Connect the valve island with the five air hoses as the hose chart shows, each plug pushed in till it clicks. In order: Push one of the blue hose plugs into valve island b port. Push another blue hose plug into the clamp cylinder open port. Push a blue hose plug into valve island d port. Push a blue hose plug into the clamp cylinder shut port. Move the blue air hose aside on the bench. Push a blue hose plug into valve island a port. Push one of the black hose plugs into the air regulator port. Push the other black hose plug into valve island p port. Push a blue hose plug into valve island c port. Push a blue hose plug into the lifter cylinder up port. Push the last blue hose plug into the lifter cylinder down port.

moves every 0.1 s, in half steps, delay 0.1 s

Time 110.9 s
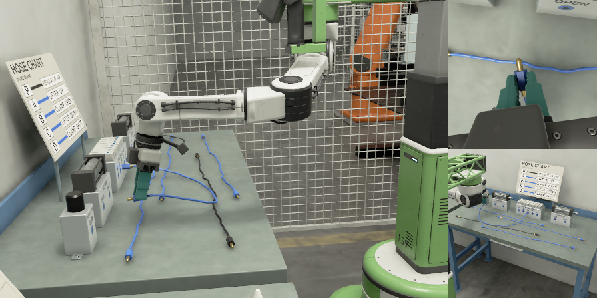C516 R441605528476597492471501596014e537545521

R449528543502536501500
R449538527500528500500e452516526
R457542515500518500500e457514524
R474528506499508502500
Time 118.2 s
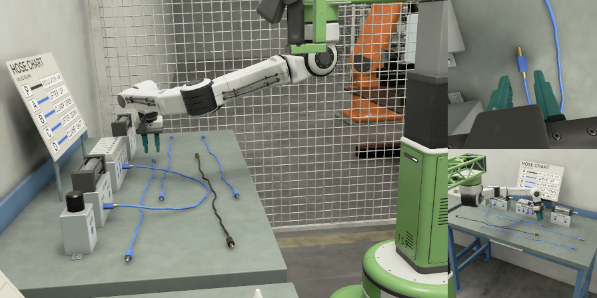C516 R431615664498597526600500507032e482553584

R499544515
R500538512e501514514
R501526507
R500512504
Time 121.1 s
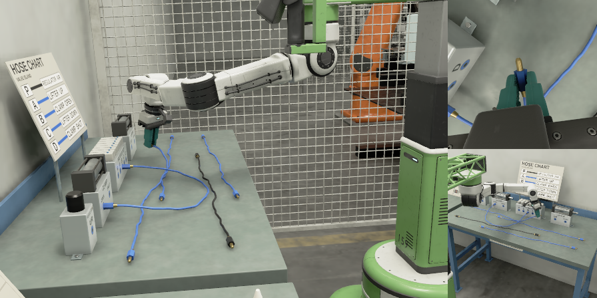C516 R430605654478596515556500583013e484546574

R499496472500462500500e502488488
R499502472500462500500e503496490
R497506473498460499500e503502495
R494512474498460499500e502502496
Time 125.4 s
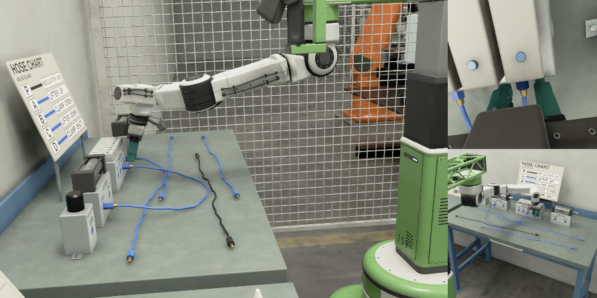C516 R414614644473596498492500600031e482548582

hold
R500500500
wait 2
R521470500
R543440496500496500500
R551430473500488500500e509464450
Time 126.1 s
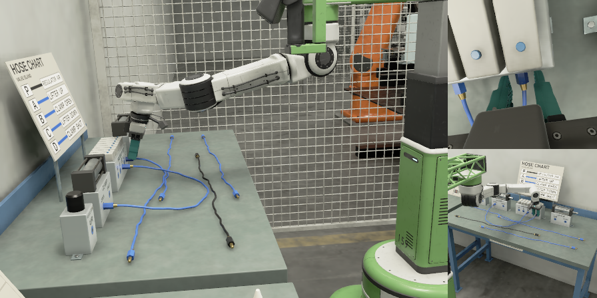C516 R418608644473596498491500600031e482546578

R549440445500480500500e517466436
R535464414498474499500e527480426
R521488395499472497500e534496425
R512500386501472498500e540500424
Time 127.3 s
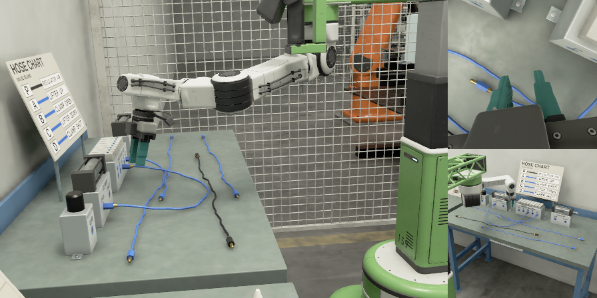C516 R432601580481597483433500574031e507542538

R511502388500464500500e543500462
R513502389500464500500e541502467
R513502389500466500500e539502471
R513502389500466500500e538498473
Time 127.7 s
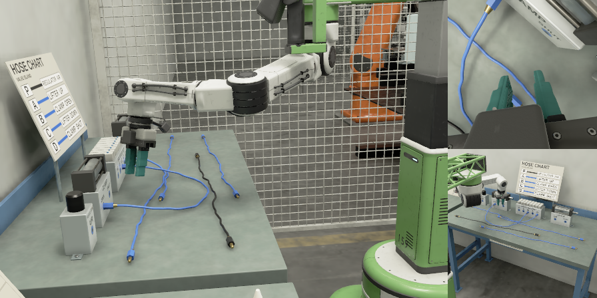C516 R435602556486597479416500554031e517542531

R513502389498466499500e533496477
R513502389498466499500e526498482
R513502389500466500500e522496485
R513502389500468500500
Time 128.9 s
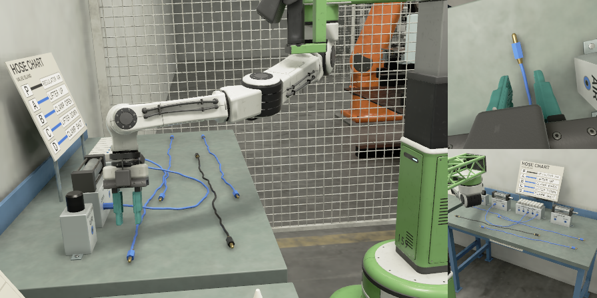C516 R443611491502597475400500494031e521544528

R501508489
hold
hold
hold
R502514492
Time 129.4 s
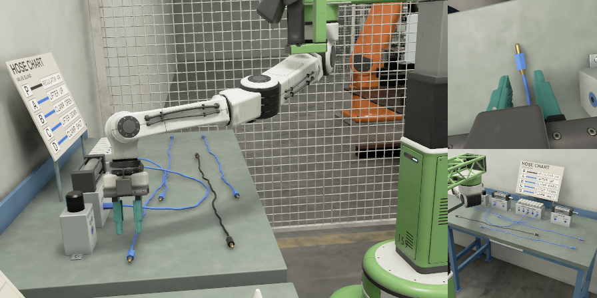C516 R444612489502597474400500493031e521544528

R501532485501498498500
R502544483
R501544485498500499500
R503536486
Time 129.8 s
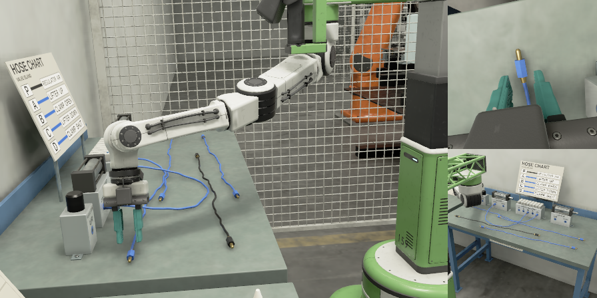C516 R444619487503597475400501492031e518548531

R499526493
R499512497
hold
hold
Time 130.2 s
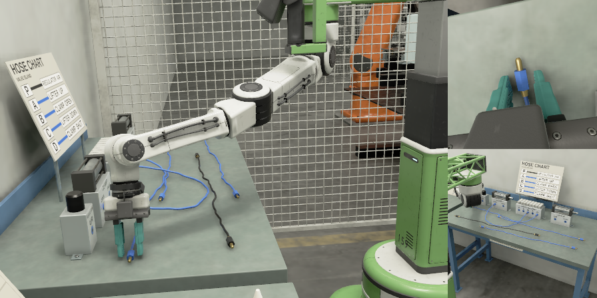C516 R444624485503597474400501492031e517550533

R501500498500500500468
hold
hold
hold
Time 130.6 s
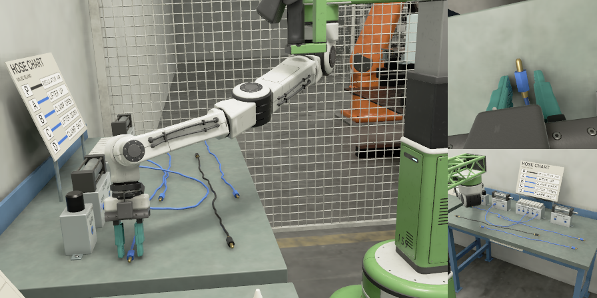C516 R444624485503597474400501492031e517550533

hold
hold
hold
hold
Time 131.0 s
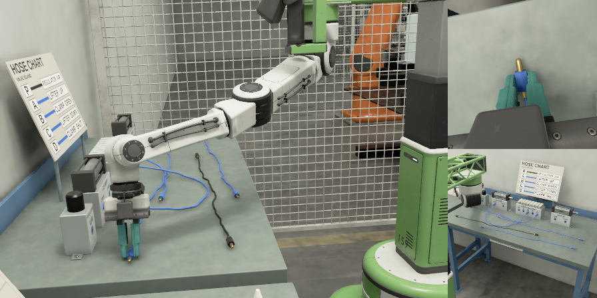C516 R444624485503597474400501492015e517550533

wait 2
R499466511500508500500
R497434521500516500500
R497422530500526500500e536464467
R496432541500534500500
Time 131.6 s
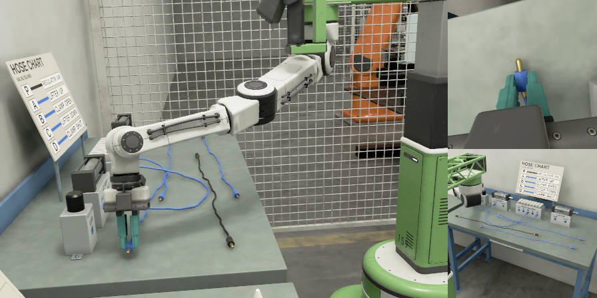C516 R444615488500596473400500500015e522545528

R494448553500540500500
R493464562502540501500
R493480567503540499500
R494490565501538498500
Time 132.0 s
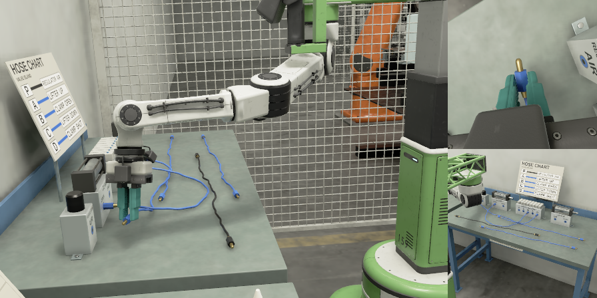C516 R442605499493596474404500528015e529543524

R493498567500538500500e513500493
R494500565500540500500e513498493
R494498565502540501500
R492500564502538501500
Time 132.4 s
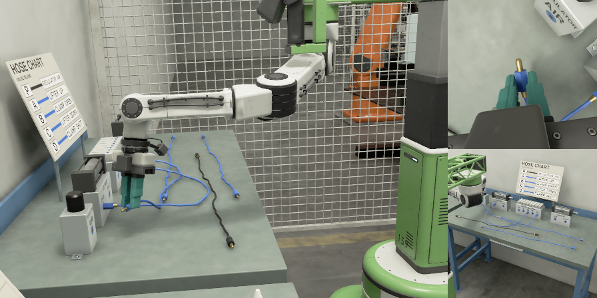C516 R441605513486596477416501555015e532543523

R494500565500538500500
R494500565501540498500
R494498565501540498500e499502502
R494498565502538501500e497498501
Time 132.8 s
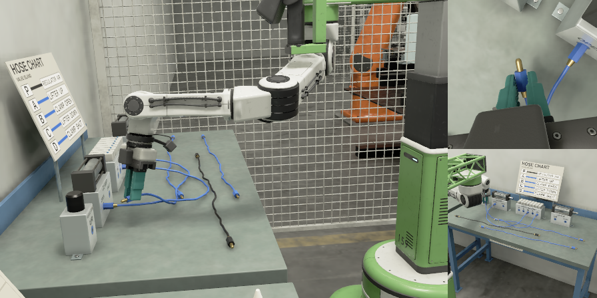C516 R439605527480596483435501576015e532545523

R495500568502538501500
R497500569501540498500
R495500572501540498500
R492502573500540500500
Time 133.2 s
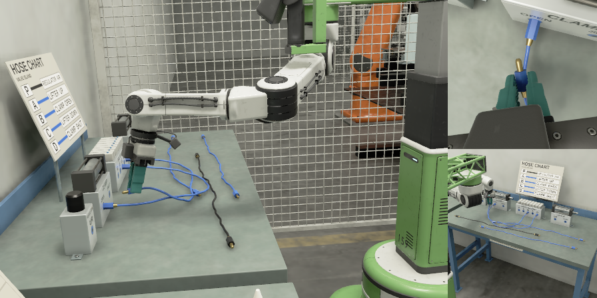C516 R437605541476597489460500592015e530545524

R483514573502538501500e476508514
R474526568502536501500
R463540546500530500500
R462546523500520500500
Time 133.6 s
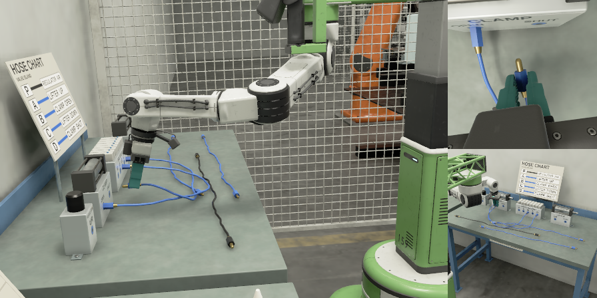C516 R433609556474597497487500599015e524548528

R476532507
R492510502
hold
hold
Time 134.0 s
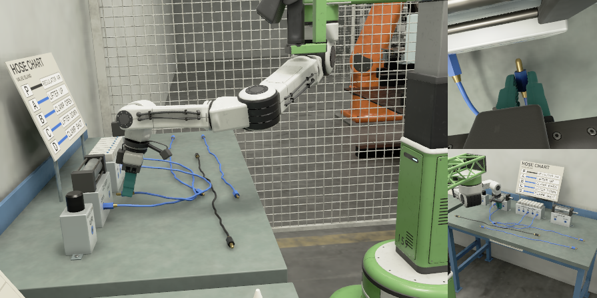C516 R428614557474597498492500600015e521551530

hold
R494500503500502500500
R486500508498504499500
R485500507498504499500
R485498503
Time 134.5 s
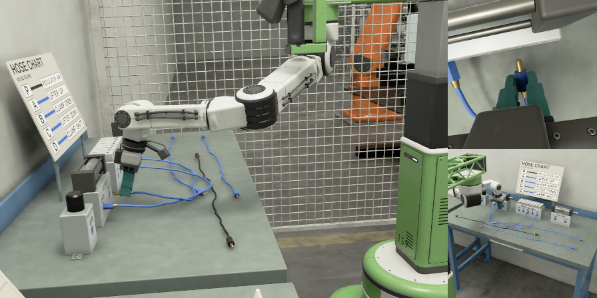C516 R426614558474597498495500600015e519551532

R484498500
R481498501
R482500499
R482500499
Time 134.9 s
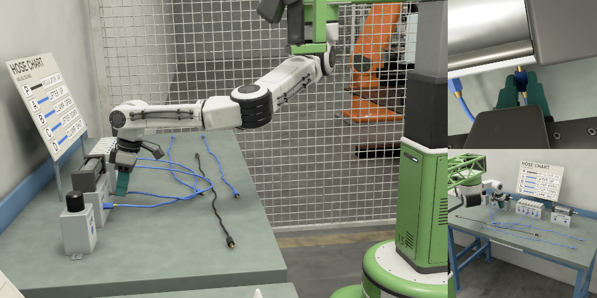C516 R423614558475597498495500600015e516551534

R479498500
R478498499501502503500
R478500499e486492508
R475500500e483494511
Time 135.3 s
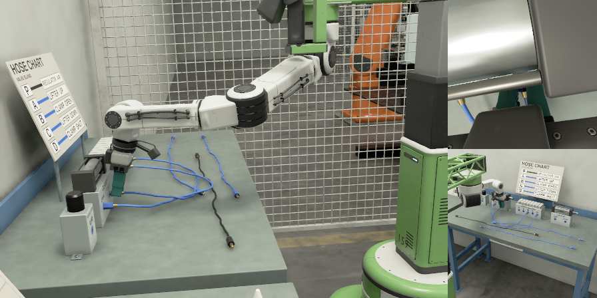C516 R420614558476597499495500600015e513550535

R477500501
R484498500
R490498501
R497498501
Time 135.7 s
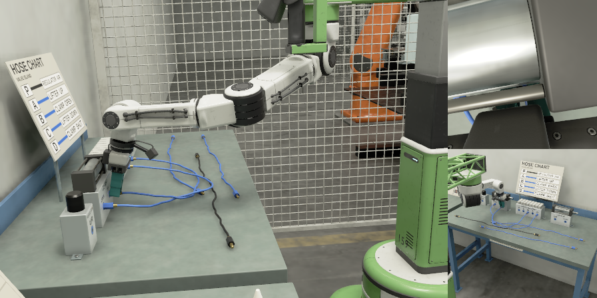C516 R420614558476597499495500600015e513550536

R501498503
R502498501
hold
hold
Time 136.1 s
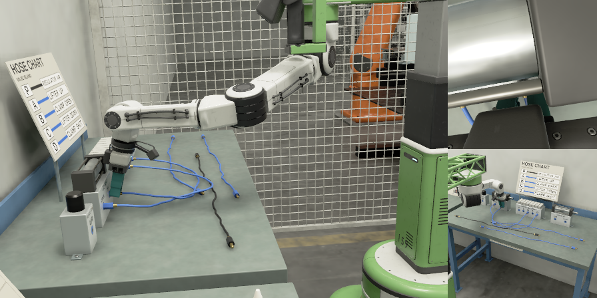C516 R420614558474597498495500600015e514550535

R499498502500500500516
hold
R498500499
hold
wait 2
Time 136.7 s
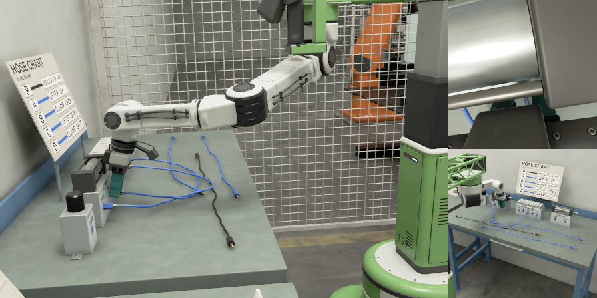C516 R419615558474597499495500600031e513550535

hold
hold
hold
R520472502500498500500
R539446503500492500500
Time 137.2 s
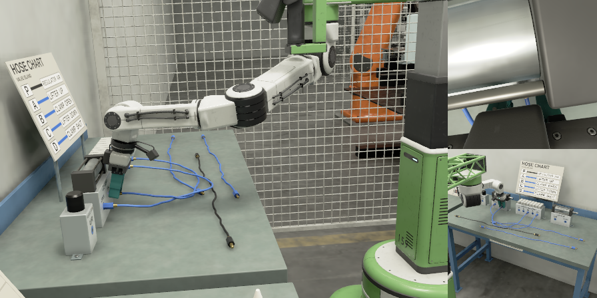C516 R421613558474597498495500600031e515549534

R544442503499480497500
R539458508500468496489e514468483
R536468513500462496500
R536476517502460496500
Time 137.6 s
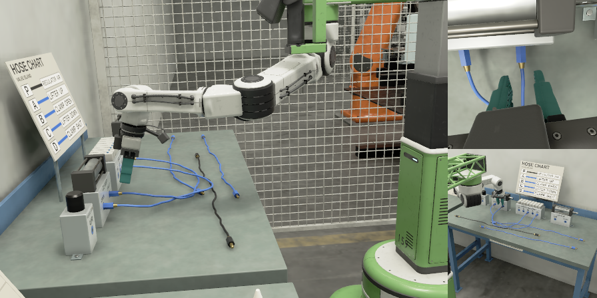C516 R429603560477597493474501597029e518543530

R533484523502460496500
R531492526503460495500
R529498530503462495500
R528502529502462496500
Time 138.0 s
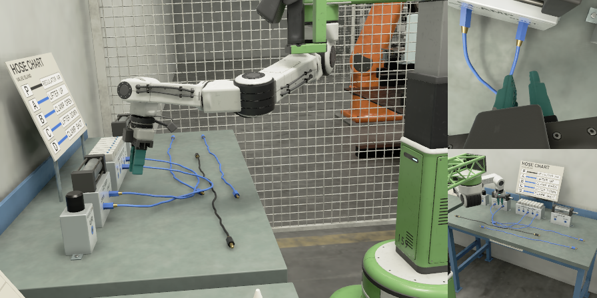C516 R436601565482598489448500585020e518543530

R526502528502462496500e489500508
R526502528502460496500e489498508
R526502528502460496500
R526502528504462497500
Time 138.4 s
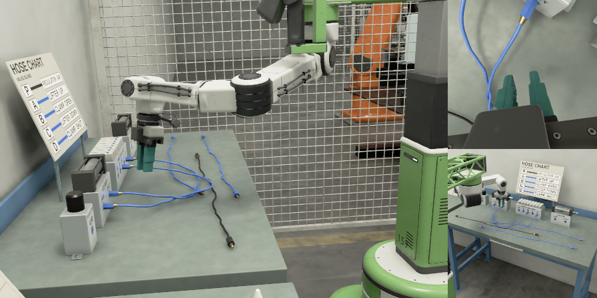C516 R441601571487598486425500567020e516544532

R526502528504462497500
R526502528504460497500
R525502530504460497500
R525502530504462497500e494510506
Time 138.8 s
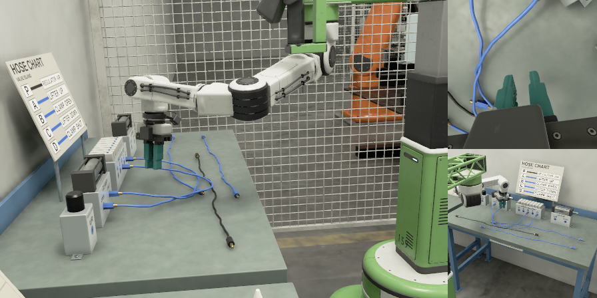C516 R446602577493599486409500542020e515547533

R526502528504462497500e494508506
R524502527504460497500e497512505
R523502529504460500500
R525502530504462500500e495502504
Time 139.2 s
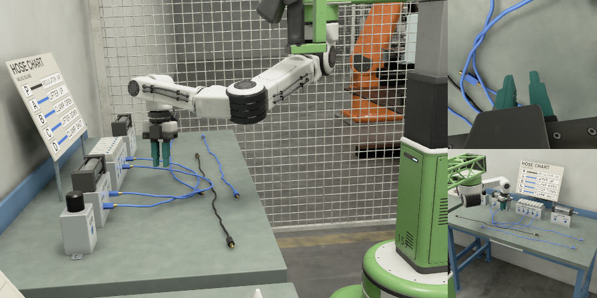C516 R451602583498599487401500515020e514550535

R525502530503462499500e492486502
R527502531503462499500e493496505
R527504531504460500500e499516506
R527508531504460500500e502524505
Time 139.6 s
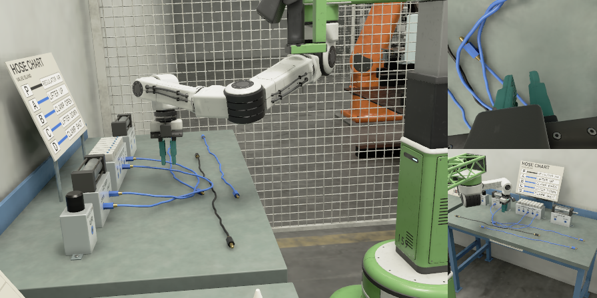C516 R457603590501599490401500486020e513550536

R527512531504460500500e503528506
R527518531504462500500e506530506
R526522528504462502500e509532505
R527528526504462502500e511534506
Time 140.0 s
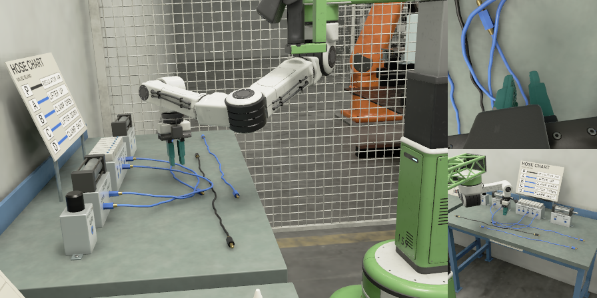C516 R462607596503600493409500459020e514556537

R524530522504466502500
R518526517502472501500
R511516508502484501500
hold
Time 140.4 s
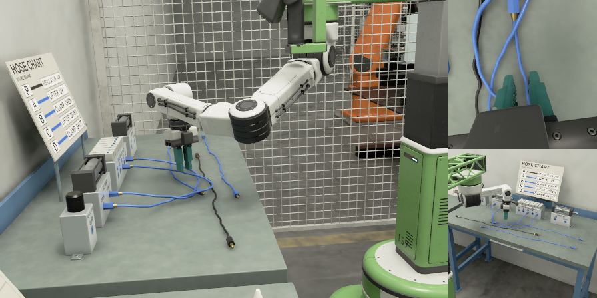C516 R466612599503600495419500441020e516562538

hold
hold
R501516498
R503534495
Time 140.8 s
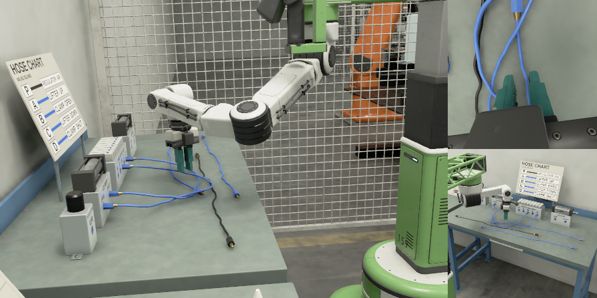C516 R466613599503600496419500441020e517563538

R506546494502500501500
R505548496e517522498
R501540498e509516500
R501528498e506510501
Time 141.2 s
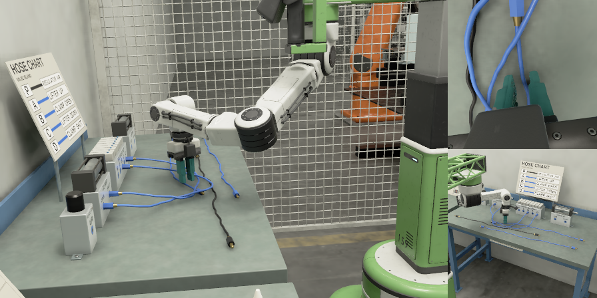C516 R467623599502600497419500441020e520567538

hold
R500504500
hold
R500500500501500498480
hold
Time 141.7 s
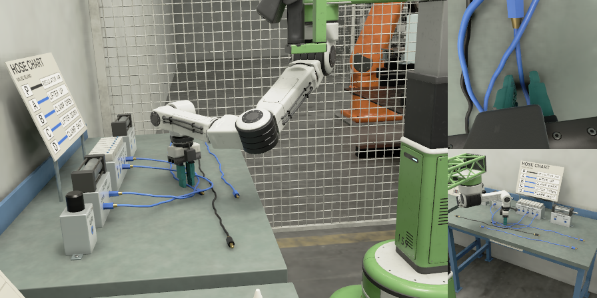C516 R467625598502600497419500441020e520568538

R502500501500500500500
hold
hold
hold
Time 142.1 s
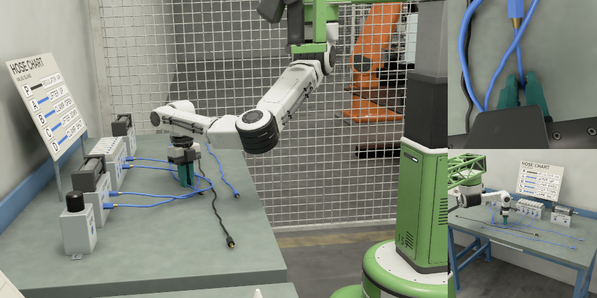C516 R467625598503600497419500441006e520568538

hold
hold
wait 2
R493486505505502503500
R484474512510506508500
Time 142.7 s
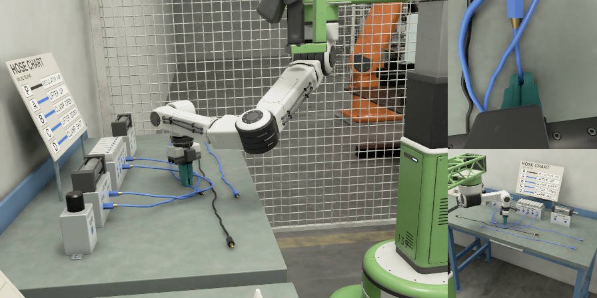C516 R467625599503600497419500441005e520568538

R480466516518508512500
R481466519524510515500
R480466521527512517500
R477468522527512517500
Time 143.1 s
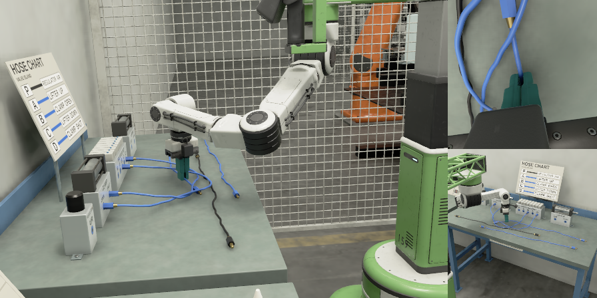C516 R463618602493599511415500447005e525570536

R476470523528512515500e527518492
R474474522528510515500e522518498
R469474527525510513500e509516505
R469478528520508509500
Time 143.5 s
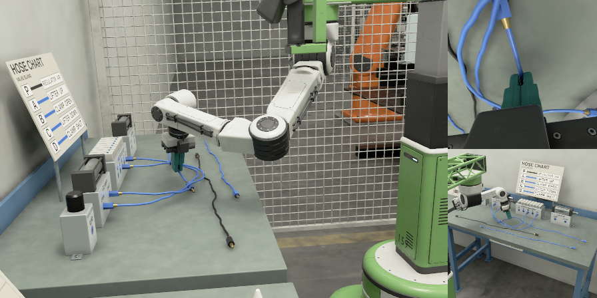C516 R457612607484594531411500454005e528573536

R470482525511504504500
R476488519
R486494513
hold
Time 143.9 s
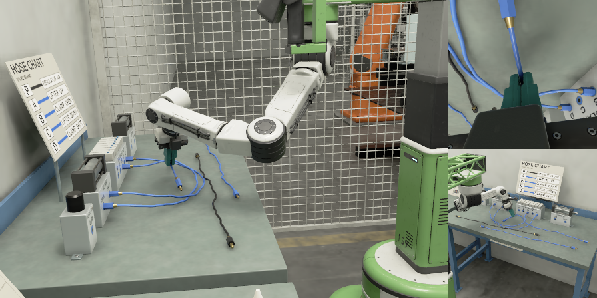C516 R451609611482591538410501457005e524573539

R500498500501500503500
hold
R502500501500500500500
R502500501
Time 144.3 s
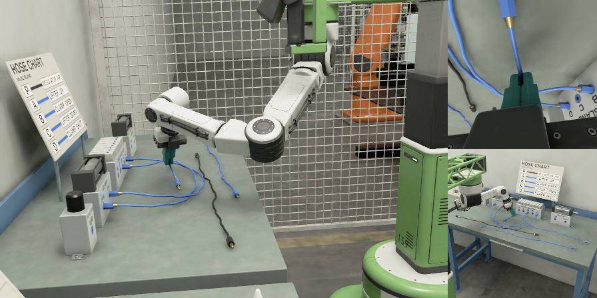C516 R451608611481590538410500456005e525574538

hold
R498500499498502499500
R494510499491506495500
R488520498481510492500
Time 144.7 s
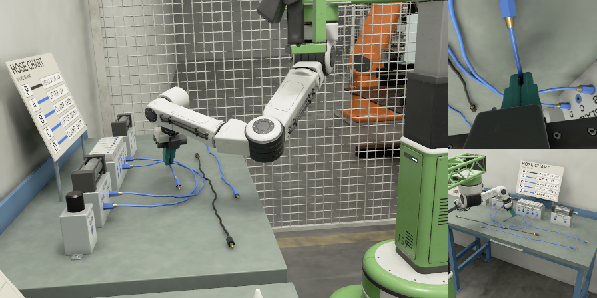C516 R451609611483591537409500458005e523572539

R484526496474514490500
R482526495469518490500
R485524494467518489500e439456528
R488524493469518490500e442456532
